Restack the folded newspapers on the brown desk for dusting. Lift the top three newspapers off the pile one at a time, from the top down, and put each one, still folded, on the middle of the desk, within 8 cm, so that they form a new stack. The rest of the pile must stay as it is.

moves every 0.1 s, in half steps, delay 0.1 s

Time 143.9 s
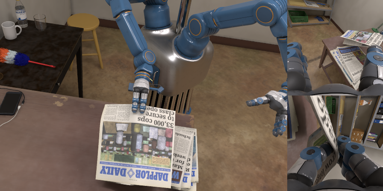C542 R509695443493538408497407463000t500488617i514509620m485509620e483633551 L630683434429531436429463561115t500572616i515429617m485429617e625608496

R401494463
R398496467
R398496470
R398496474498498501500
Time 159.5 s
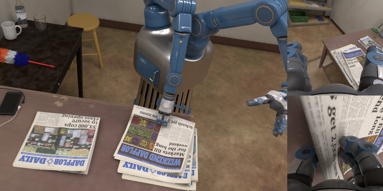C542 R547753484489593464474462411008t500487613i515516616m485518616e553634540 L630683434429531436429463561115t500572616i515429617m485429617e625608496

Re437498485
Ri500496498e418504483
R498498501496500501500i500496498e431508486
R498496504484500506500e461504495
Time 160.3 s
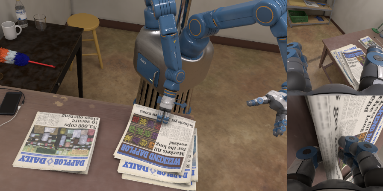C542 R547750485484583447477445420004t500488612i515514615m485516616e533635537 L630683434429531436429463561115t500572616i515429617m485429617e625608496

R502484506468500510500t500503498
R503486505468500510500
R502486503468500510500t500503499e494530492
R498472494476500507500e485514496
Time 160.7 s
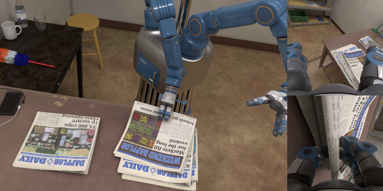C542 R548747486479567429481426435002t500489611i515514615m485515615e533638536 L630683434429531436429463561115t500572616i515429617m485429617e625608496

R492458481483500504500e492486503
R490438468486500505500
R490422461486500505500i500496498
R488414457486500505500
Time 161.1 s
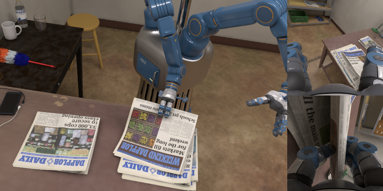C542 R546736481477556421484417446002t500490612i515514615m485515615e531636536 L630683434429531436429463561115t500572616i515429617m485429617e625608496

R487414456486500505500m500495498
R486414454488500503500i500495498e496450519
R486414454489500502500e497450521
R489414455489500502500
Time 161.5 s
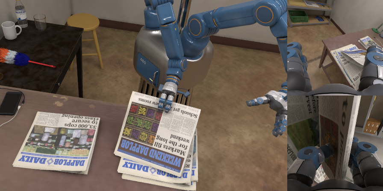C542 R543717471475548416487412454002t500490612i515514616m485515616e529625540 L630683434429531436429463561115t500572616i515429617m485429617e625608496

R489414455489500502500
R487414456488500503500t500503498
R488412457484500506500
R490412461478500507500t500503499e504476517
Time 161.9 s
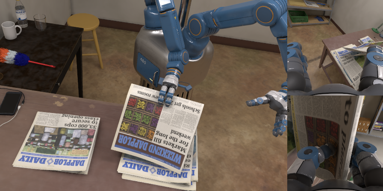C542 R540699461474540412489408462002t500490612i515515616m485515616e527616545 L630683434429531436429463561115t500572616i515429617m485429617e625608496

R490416463471500507500e508484512
R492444477480500506500
R496476491492500503500i500494497m500494497
R500496500
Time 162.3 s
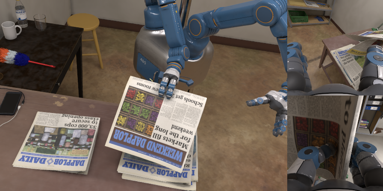C542 R538684454473525407493403476002t500490612i515515616m484515616e527611547 L630683434429531436429463561115t500572616i515429617m485429617e625608496

Rt500503498
Ri501493497
hold
hold
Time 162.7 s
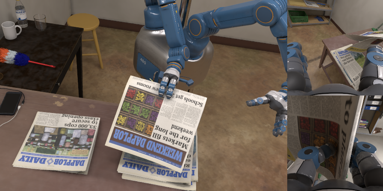C542 R539684454473525407493403476002t500490612i515514616m484515616e527611547 L630683434429531436429463561115t500572616i515429617m485429617e625608496

Rt500504498
hold
hold
hold
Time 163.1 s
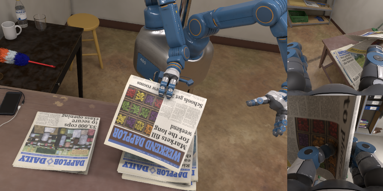C542 R539684454473525407493403476002t500490612i515514617m485515616e527611547 L630683434429531436429463561115t500572616i515429617m485429617e625608496

hold
Rm500494497
hold
hold
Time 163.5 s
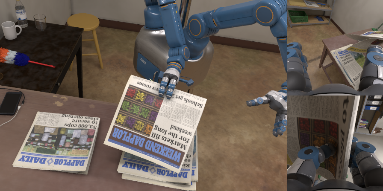C542 R539684454473525407493403476002t500490612i515514617m485515616e527611547 L630683434429531436429463561115t500572616i515429617m485429617e625608496

hold
hold
hold
hold
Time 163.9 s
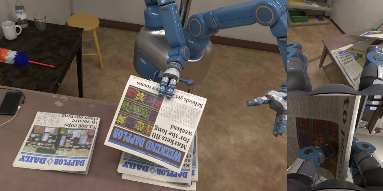C542 R539684454473525407493403476002t500490612i515514617m485515616e527611547 L630683434429531436429463561115t500572616i515429617m485429617e625608496

hold
hold
hold
hold
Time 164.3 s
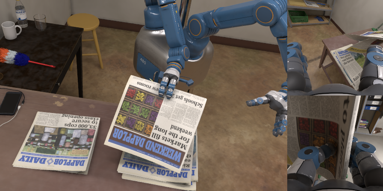C542 R539684454473525407493403476002t500490612i515514617m485515616e527611547 L630683434429531436429463561115t500572616i515429617m485429617e625608496

hold
hold
hold
hold
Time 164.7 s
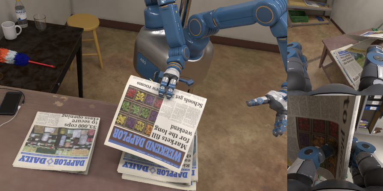C542 R539684454473525407493403476002t500490612i515514617m485515616e527611547 L630683434429531436429463561115t500572616i515429617m485429617e625608496

hold
hold
R472500495503494498500
R444500489506486498500
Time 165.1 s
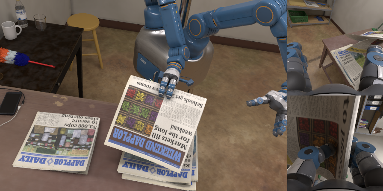C542 R537684454475526407493403475002t500490612i515514617m485515616e525611548 L630683434429531436429463561115t500572616i515429617m485429617e625608496

R432500488506484498500
R433500490506484498500i500493496
R437504489506484498500e396516514
R446506491506486498500e345556517
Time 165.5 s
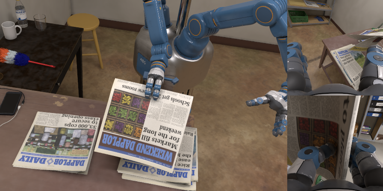C542 R524685452485530406495405470002t500490612i515514617m485515616e514610550 L630683434429531436429463561115t500572616i515429617m485429617e625608496

R448504491504490499500e327594525
R447494490500492500500e351608533
R450492490500492500500e394590535
R453494491500492500500e432560531
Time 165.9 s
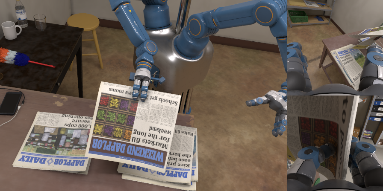C542 R512685450491534406497406467002t500490612i515514617m485515616e482627555 L629683434429531436429463561115t500572616i515429617m485429617e625608496

R434498489500492500500e446544531
R407500483499492498500e450540534
R393502481497494499500e453550534
R393502478494498499500e460560530
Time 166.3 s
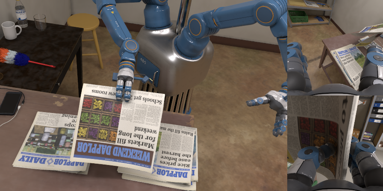C542 R493685446497533406499406467002t500490612i515514617m485515616e466640564 L630683434429531436429463561115t500572616i515429617m485429617e625608496

R397502476490502499500e465582523
R396500474484502501500e472594519
R394502475481502501500e484600516 Le500500500
R394502475481504501500e498594504
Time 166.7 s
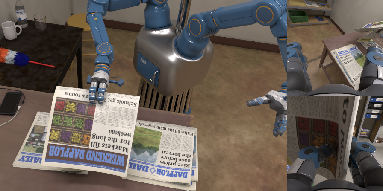C542 R472685441496526403499403474002t500490612i515514617m485515616e461654568 L630683434429531436429463561115t500572616i515429617m485429617e625608496

R395502479479504502500e508582502
R395504484479502502500e518566490
R398514496483502500500
R407530509488502501500
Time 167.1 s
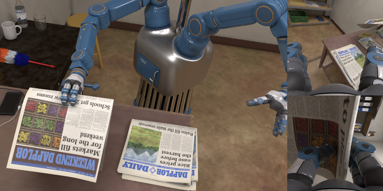C542 R449687437494512401499401488002t500490612i515514617m485515616e463670567 L630683434429531436429463561115t500572616i515429617m485429617e625608496

R425550517492500503500
R443570519496500501500e524528482
R461580531e511528498
R469578547503502501500e486526526
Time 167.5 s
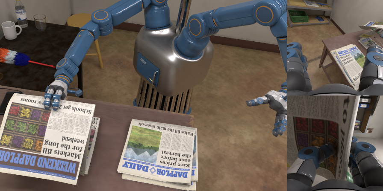C542 R433702442494507400499400493002t500490612i515514617m485515616e467677564 L630683434429531436429463560115t500572616i515429617m485429617e625608496

R484576566512502499500
R500570579519500499500
R507562582523500499500
R506564578526500499500
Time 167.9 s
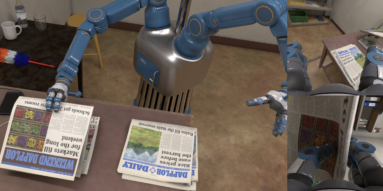C542 R431716456493517402499401483001t500490612i515514617m485514616e460681576 L630683434429531436429463561115t500572616i515429617m485429617e625608496

R508566569529498497500
R505568562532498498500
R505564550529500500500
R502560539526500499500
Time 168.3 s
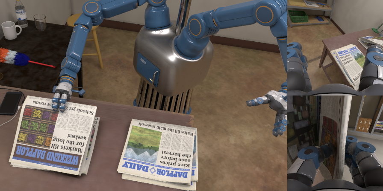C542 R432730471494538408497407462001t500490612i515514617m485514616e453677588 L630683434429531436429463561115t500572616i515429617m485429617e625608496

R504558531525500498500
R502556525523500499500
R503562522523498499500
R501562516523498499500m500495497
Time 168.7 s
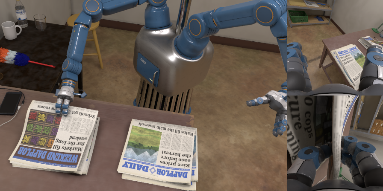C542 R433744477494554416496416446001t500490613i515514616m485514616e452672586 L630683434429531436429463561115t500572616i515429617m485429617e625608496

R498538508514500500500
R499512503
R501502502503500501500
hold
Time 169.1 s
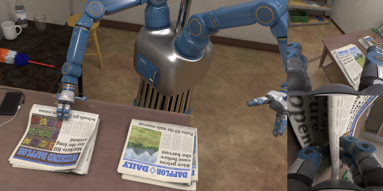C542 R433751479495561421496421439001t500490613i515513616m485514616e456669578 L630683434429531436429463561115t500572616i515429617m485429617e625608496

hold
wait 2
R500498500
R499492496t500503498i500495497m500496498
R498484494502502499500t500498501i500499499m500499500
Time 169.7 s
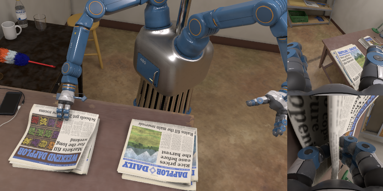C542 R433751479495561421496421439001t500490613i515513616m485514616e456668578 L630683434429531436429463561115t500572616i515429617m485429617e625608496

R498484497t500488503i500508501m500508501
R499486503t500491503i500504501m500504501
R503490515t500486502i500510501m500509501
R503494529t500492501i500504500m500503501
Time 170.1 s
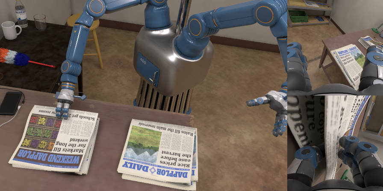C542 R433748478495562422495421438012t500482615i515517617m485517616e456665577 L630683434429531436429463561115t500572616i515429617m485429617e625608496

R503496544t500488500i500508500m500508500
R501492552t500493500i500503500m500503500
R502486554t500491499i500506500m500507500
R510478547t500497500
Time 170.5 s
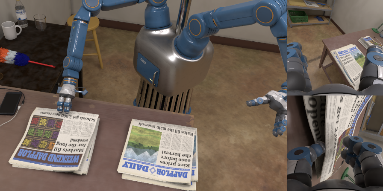C542 R433746487494562422495422438030t500471616i515523617m485523617e450666589 L630683434429531436429463561115t500572616i515429617m485429617e625608496

R537464526504498499500t500497500i500508500m500508500e487476538
R567456503512498499500t500499500i500506500e496454508
R586460492516500499500t500495500i500509500m500509500e501460490
R595472491516500499500t500498500i500504500m500504500e504470481
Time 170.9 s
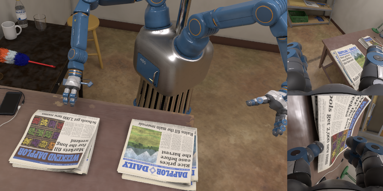C542 R441739493495565424496424435040t500467616i515529617m485529617e447661598 L630683434429531436429463561115t500572616i515429617m485429617e625608496

R598486492518500498500t500493500i500508500m500508500
R603494491519502499500t500498500i500503500m500503500
R605500494521504498500t500493500i500508500m500508500
R605500494521504498500t500498500i500503500m500503500
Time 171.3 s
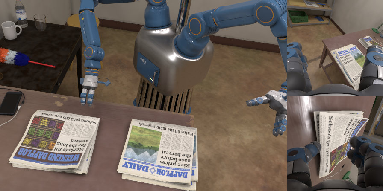C542 R462735491495575434494433426051t500462616i515536617m485536617e449656592 L630683434429531436429463561115t500572616i515429617m485429617e625607495

R605502494521504498500t500493500i500508500m500507500
R608502495521504498500t500497500i500503500m500502500
R606500493521504498500t500493500i500507500m500507500
R604500493519506497500t500498500i500502500m500503500
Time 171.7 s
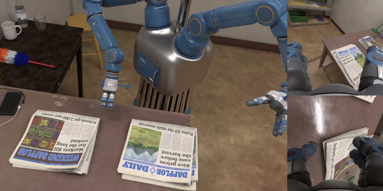C542 R485736489494584446491446417062t500457616i515542617m485541617e455654578 L630683434429531436429463561115t500572616i515429617m485429617e625607496

R604500493519506497500t500493500i500507500m500508500
R604502490521506498500t500498500i500502500m500503500
R605502487521506498500t500493500i500507500m500507500
R604504486519506497500t500498500i500502500m500502500
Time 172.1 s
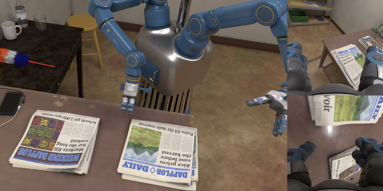C542 R508736487494591459486459410072t500452616i515546617m485547617e466654562 L630683434429531436429463560115t500572616i515429617m485429617e625607496

R596506481519506497500t500493500i500507500m500507500
R588508480518504498500t500489500i500511500m500511500e573524444
R576516477515504497500t500489500i500511500m500511500
R568528479514504495500
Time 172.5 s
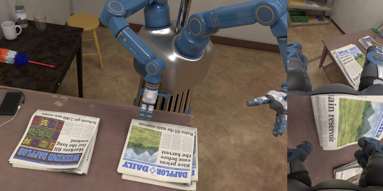C542 R530737483494596474481473406084t500446616i515553618m485553618e482656548 L630683434429531436429463560115t500572616i515429617m485429617e625607496

R561534476512502497500
R555536478511502498500
R533522488506502498500
R509506496
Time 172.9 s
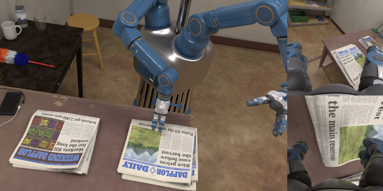C542 R543744478496599484478483404099t500438616i515560617m485560617e497663540 L630683434429531436429463560115t500572616i515429617m485429617e625607496

hold
R498500501
R501502502500498500500t500502500i500497500m500497500
R504512507498494501500t500504500i500495500m500495500
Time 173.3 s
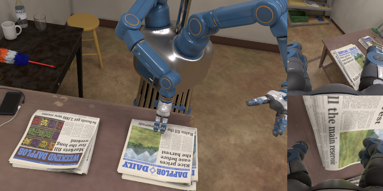C542 R545745477497599484478484404099t500438616i515560617m485560617e498664540 L630683434429531436429463561115t500572616i515429617m485429617e625608496

R507522510496490501500t500507500
R505530511500492500500t500504500i500495500m500495500
R503534508506496498500t500506500i500495500m500495500e507528500
R502538503511500498500i500495500m500495500e513534501
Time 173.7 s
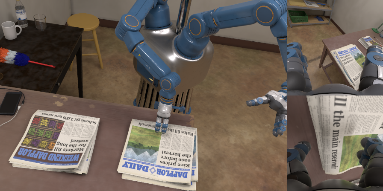C542 R546750479497599483483483403090t500443616i515555617m485556617e498666540 L630683434429531436429463561115t500572616i515429617m485429617e625608496

R499538503512500499500t500504500i500495500m500495500
R501528502509500499500t500504500i500495500m500495500
R501516502504500499500t500504500i500495500m500495500
R501508502t500504500i500495500m500495500
